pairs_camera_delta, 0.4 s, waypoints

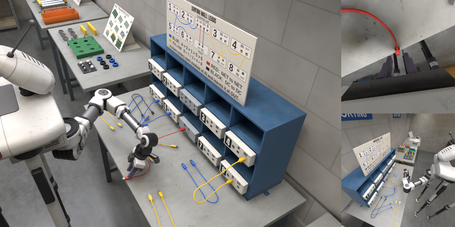R -201 291 1443, -46 75 47, 19 61 -77, 32. Base. Camera 1173, 0 -78 -62

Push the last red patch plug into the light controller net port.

position x=-11 y=+28 z=+20 rotation rx=-0.1 ry=+5.5 rz=+3.7 | base forward=+0 left=+0 turn_left=+0.0
